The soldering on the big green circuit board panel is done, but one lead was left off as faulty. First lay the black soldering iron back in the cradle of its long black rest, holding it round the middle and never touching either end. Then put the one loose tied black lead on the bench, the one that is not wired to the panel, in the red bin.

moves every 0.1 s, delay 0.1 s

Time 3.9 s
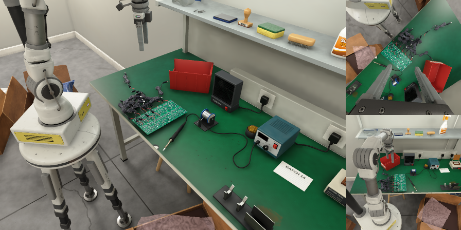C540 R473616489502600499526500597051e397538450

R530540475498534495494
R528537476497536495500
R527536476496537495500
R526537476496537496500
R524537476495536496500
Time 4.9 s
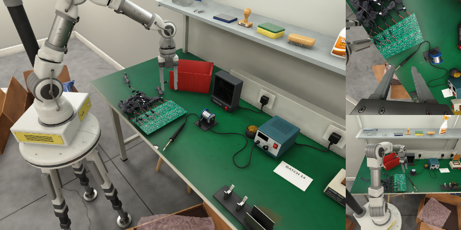C540 R499655465500597477600501504045e424553469

R519542476494537500500e540539522
R517545477495533501500
R515551475496527501500
R511548479497518501500
R505539485499508500500
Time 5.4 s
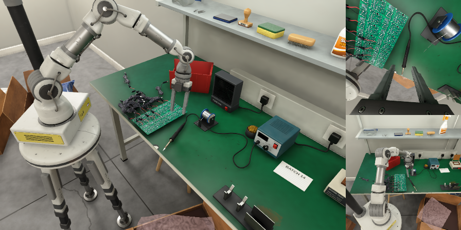C540 R507678453485595473588500453045e444573476

R501523492
R499510496
hold
hold
hold
R500501500
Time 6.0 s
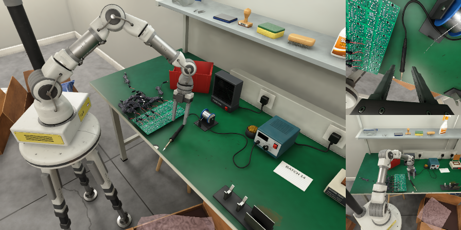C540 R507684451485595473588500452045e446576475

R498511496
R495522492
R494530490500501500500
R494531490
R496526492
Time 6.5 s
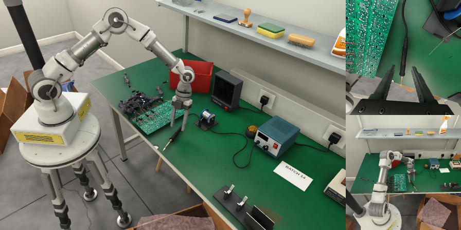C540 R505693448485595473587500451045e448579475

R497518494
hold
R499503499
hold
R500500500500500500460
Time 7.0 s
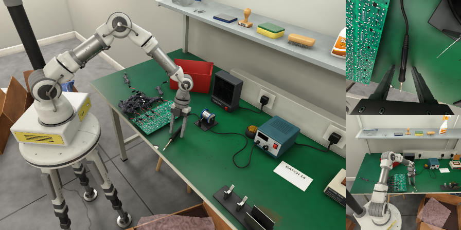C540 R504700446485595473587500451045e451583475

R500500500500500500460
R500500500500500500460
hold
hold
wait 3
R500488500
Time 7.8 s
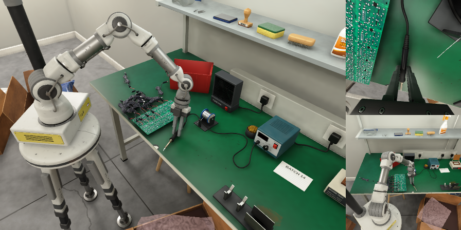C540 R504700446485595473587500451016e451583475

R501475500
R501461500500499500500
R501454499500497500500
R504449495499492499500
R509450491499488499500
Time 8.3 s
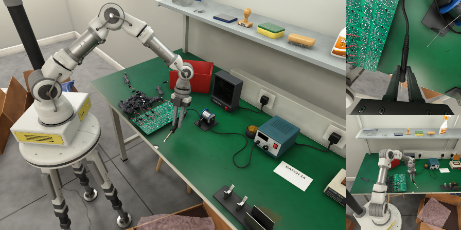C540 R505683446486595473589499454016e446575474

R515453485499485498500
R521458480499483498500
R526465473499482498500
R531473469499482498500
R534481466499482497500
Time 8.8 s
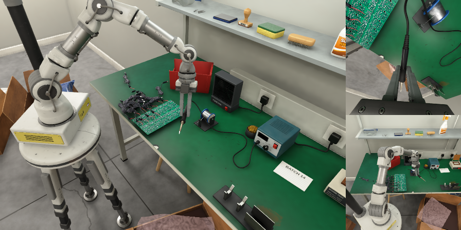C540 R515662436498595469598496480016e440564467

R536489465500482497500
R537494464500482497500
R538497463500483497500
R537498464500484497500
R535499465500487498500
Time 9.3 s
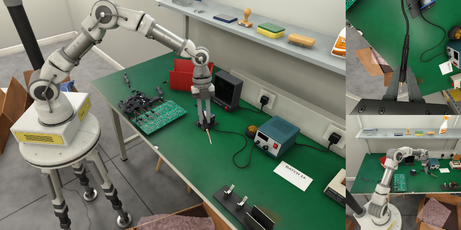C540 R535658416513595471599491514016e449568452

R530499471500492498500
R523499478500496499500
R512499487500498499500
hold
hold
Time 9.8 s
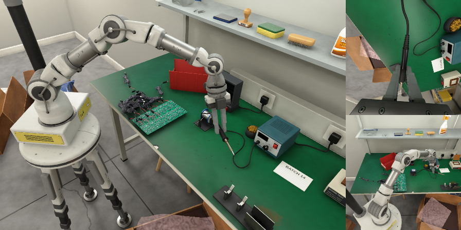C540 R545657406517595472597490522016e455574444

R500500501
hold
R502500496500499500500
R506500488500496499500
R509501481501493499500
R511501477501491499500
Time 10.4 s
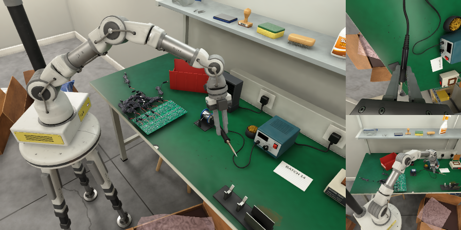C540 R547657402519594473596489527016e455575441

R511501478501491499500
R510500480500492498500
R507500485500495498500
hold
hold
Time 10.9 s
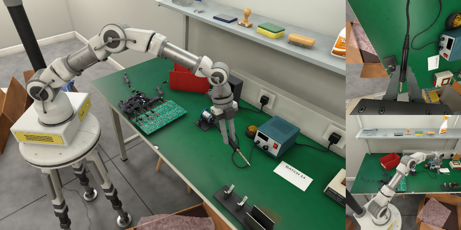C540 R552658394524594476592486537016e457578434

hold
hold
R501500491500498500500
R501501482501495500500
R501501475501493500500
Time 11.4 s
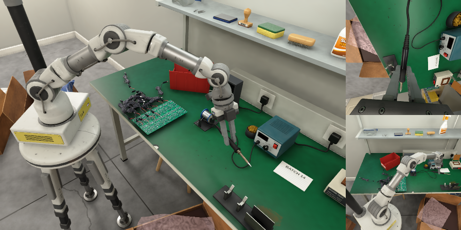C540 R552658390524594477591486540016e457579431

R502501475501492499500
R502500476500493499500
R501501479500495499500
R501500487
hold
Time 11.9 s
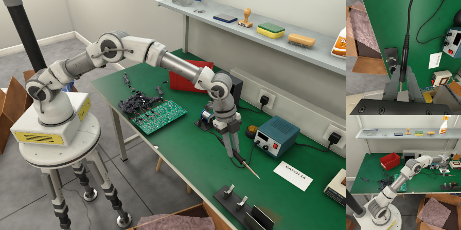C540 R553658380528594480586485549016e457580424

hold
hold
R500500498500499500500
R500500489500497500500
R501500478501495499500
R502500471501493499500
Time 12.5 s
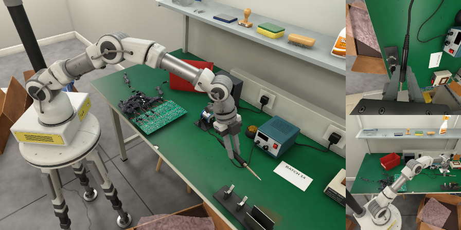C540 R553658377528594481585485551016e457582419

R502499469501491499500
R502499471501492499500
R501500474501494499500
R501500484500496499500
hold
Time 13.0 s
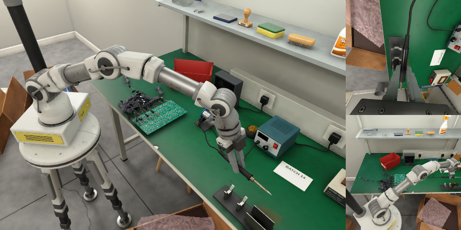C540 R554658364531594486578483560016e457588409

hold
hold
hold
R502509493
R504520487
R504532487
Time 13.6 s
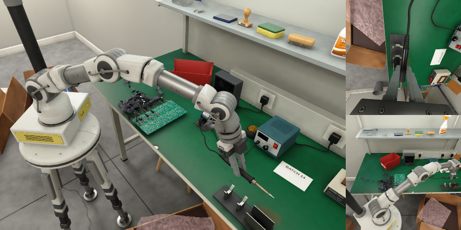C540 R554659362532594486577483561016e457589408

R503537493
R501540497500501500500
R500542498
R500537500
R500531500
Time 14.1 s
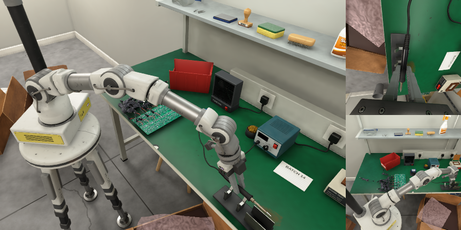C540 R555680358532594486578483561016e461603404

R500523500
R500516500
R500509500
R500503501500500500524
R500501501
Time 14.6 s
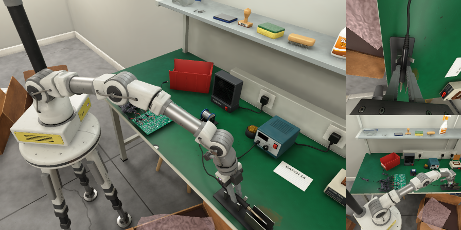C540 R555689358532594486577483561016e462606404

hold
hold
hold
hold
R497488500
R494475501
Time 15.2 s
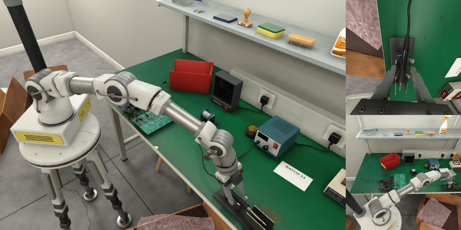C540 R555689358532594486577483561040e461605404

R488460508
R481457518
R473461533
R467472546500501501500
R465485555501501502500
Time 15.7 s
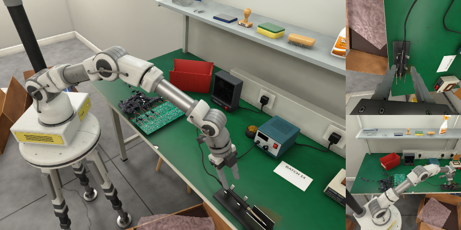C540 R548672365532594486577482561040e455583410

R465493559501501503500
R465498559501502503500
R465499560502503504500
R464499560502503504500
R466500560502503504500
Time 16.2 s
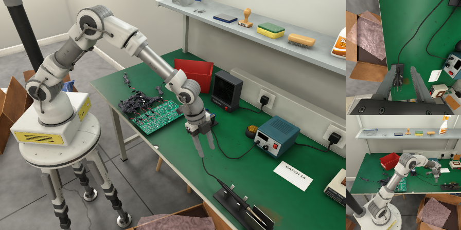C540 R528667397528595487580484558040e441559432

R466500560502502504500
R466500560502502504500
R465500560502503504500
R465499561502503504500
R465499561502503504500
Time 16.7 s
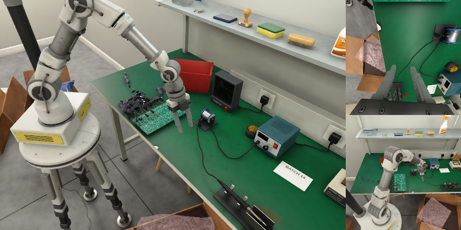C540 R512667424523597488583487554040e432552445

R466500559502503504500
R466501560502503504500
R466501559502503503500
R466501560502503503500
R466501560502503503500
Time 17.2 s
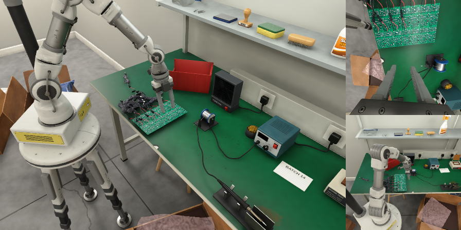C540 R492667458516598490587490549040e418546460

R466501560502503504500
R465501560502503504500
R466502560503502503500
R466502560503502503500
R466502559502503503500
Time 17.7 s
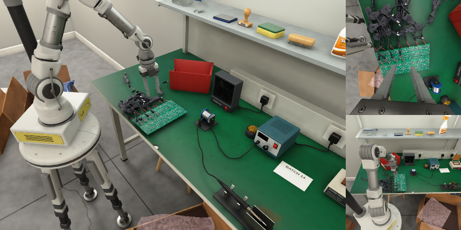C540 R476667485511599493589494545040e411546467

R466503560502503503500
R466503561503503503500
R466503561503503503500
R466503561503503503500
R466504560502503503500
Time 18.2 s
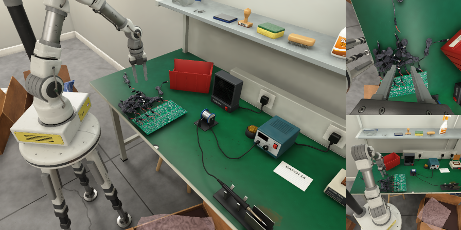C540 R456669519505600496592497539040e404549480

R466504559502503503500
R466504560502502502500
R466505560502502502500
R467509559
R469516556502501501500
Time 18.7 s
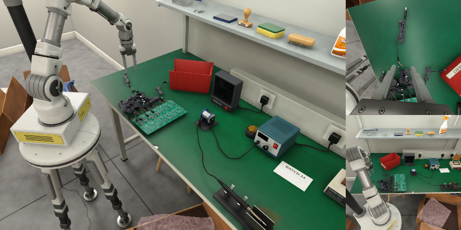C540 R439671549501600499594500535040e399558495

R472523549
R482526533
R490525518
R497515507
R499506502
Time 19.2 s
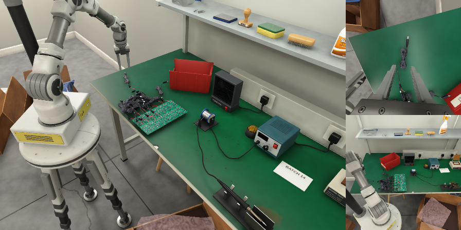C540 R428682567500600500594500534040e397568506

hold
hold
hold
R501514501
R501528502500501500500
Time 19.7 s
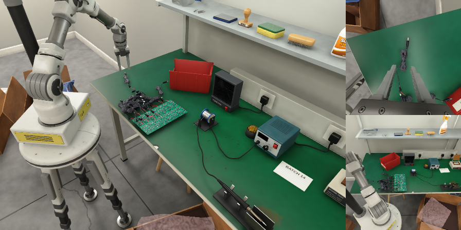C540 R428684568500600500594500534040e398569507

R500537501
R500535501
R500527500
R500518500
R500508500
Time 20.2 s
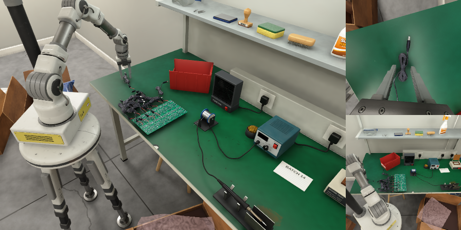C540 R428699568500600500594500534040e399577512

hold
hold
R499500500500500500460
hold
hold
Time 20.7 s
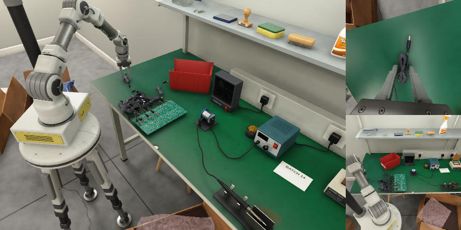C540 R428700568500600500594500534025e400578513

hold
hold
hold
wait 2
R500489500
R501475500
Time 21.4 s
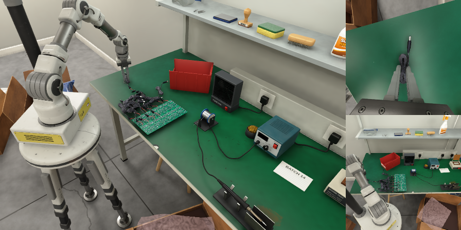C540 R428700568500600500594500534013e399577512

R504458500
R509449499
R518442498499498499500
R528444496498495498500
R540450494497492496500
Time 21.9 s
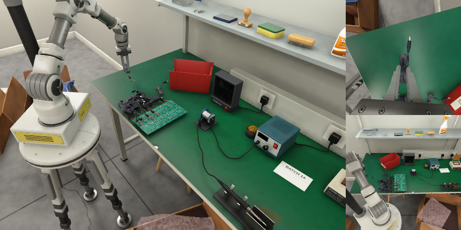C540 R432680568501600500594499534013e398568505

R551459493497489494500
R558470492497488494500
R562479492497488493500
R566487492497488493500
R567493492498488493500
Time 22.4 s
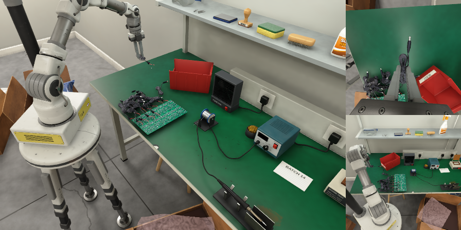C540 R458660564510599496586493551013e406566501

R568498492498488493500
R566500492499488492500
R567502493499488492500
R566502493499489493500
R565503493500491494500
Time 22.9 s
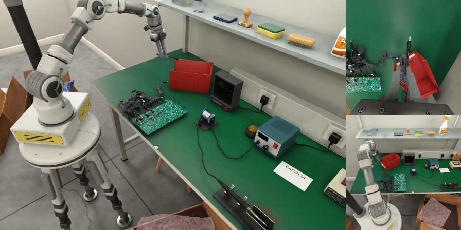C540 R492659561523597497572485568013e421576502

R560502493500493495500
R547501495
R533501497
R517501499
hold
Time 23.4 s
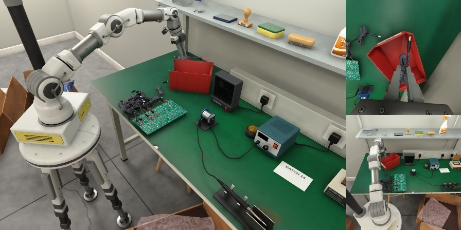C540 R518660558529596498564482575013e437594501

hold
hold
R500514501500498500500
R500530502500497500500
R500547502500497500500
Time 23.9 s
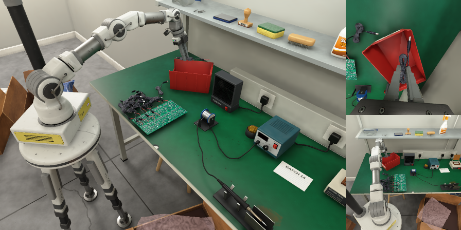C540 R520666558530596499562481576013e439597501

R501552501500497500500
R502554500
R502550499
R501539499
R501526500500500500523
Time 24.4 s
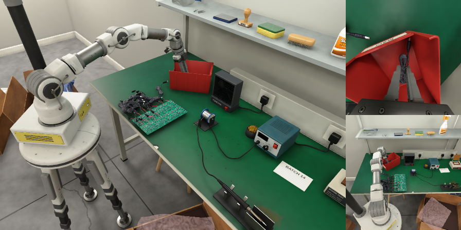C540 R521691558529596500560482578013e440608503

R501512500
R500505500
hold
hold
hold
R500485500
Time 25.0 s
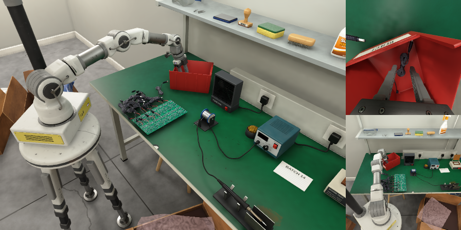C540 R521694558529596500560482578036e441610503

R500469500500500499500
R500449500499500498500
R498440499498501497517
R493438495497501496500
R486444489497501496540
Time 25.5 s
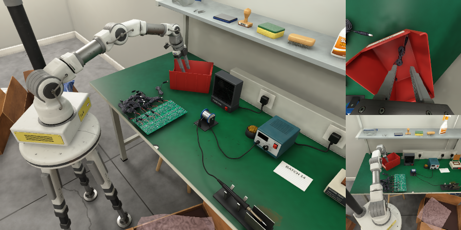C540 R520673558533594498560481578047e436595502

R475458479497501497500
R466469471
R465478470
R472486476499500500500
R483494486
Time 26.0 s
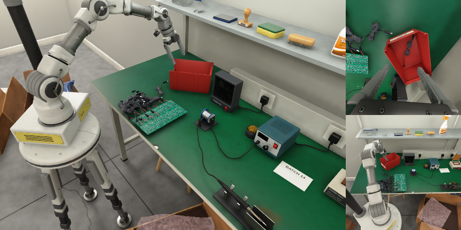C540 R507655546536593496560480578080e421568495

R492497494
hold
hold
R500501500
hold
hold
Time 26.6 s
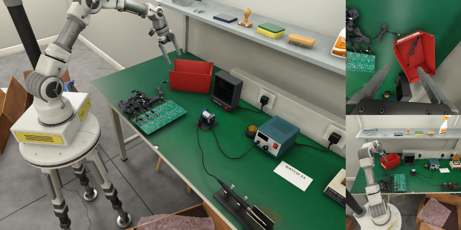C540 R503654544536593495559481578080e419566494

hold
hold
hold
hold
hold
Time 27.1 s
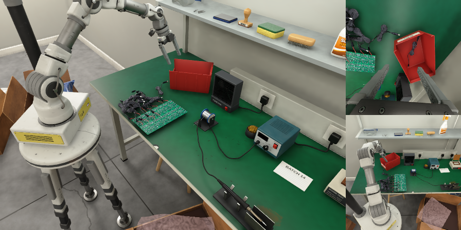C540 R503654544536593495560481578080e419566494

hold
hold
hold
hold
hold
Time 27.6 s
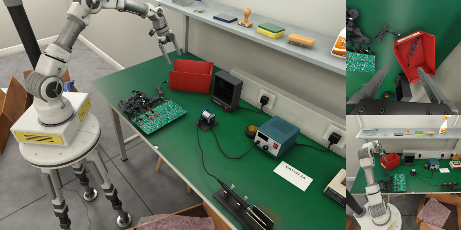C540 R503654544536593495560481578080e419566494

done
